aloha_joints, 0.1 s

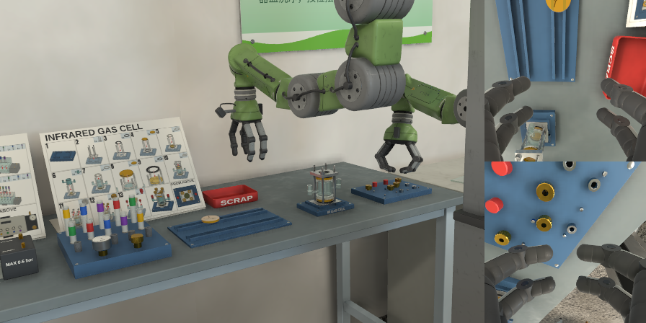R joints 9 -19 61 60 137 143 -92, 437 -200 76, -13 23 -97, -86 -51 -1, 21, tips 19 -19 131, 18 19 131, -18 19 131, -18 -19 131. L joints 4 4 64 43 123 143 -61, 561 231 180, 1 0 -100, 100 -1 1, 74, tips 19 45 146, 18 -45 147, -18 -45 146, -18 45 146. Torso joints 819. Base. Camera -702 881 467, 87 -44 -21, -46 -89 -5
[0.071, 0.071, 1.109, 0.758, 2.154, 2.504, -1.064, 0.59, 0.019, 0.045, 0.146, 0.018, -0.045, 0.147, -0.018, -0.045, 0.146, -0.018, 0.045, 0.146, 0.152, -0.334, 1.066, 1.039, 2.385, 2.488, -1.600, 0.17, 0.019, -0.019, 0.131, 0.018, 0.019, 0.131, -0.018, 0.019, 0.131, -0.018, -0.019, 0.131, 0.819, 0.000, 0.000, 0.000]

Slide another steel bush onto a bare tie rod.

[0.071, 0.072, 1.108, 0.758, 2.153, 2.504, -1.064, 0.59, 0.019, 0.045, 0.146, 0.018, -0.045, 0.147, -0.018, -0.045, 0.146, -0.018, 0.046, 0.146, 0.270, -0.285, 0.995, 1.000, 2.428, 2.420, -1.637, 0.17, 0.019, -0.019, 0.131, 0.018, 0.019, 0.131, -0.018, 0.019, 0.130, -0.018, -0.018, 0.130, 0.819, 0.000, 0.000, 0.000]
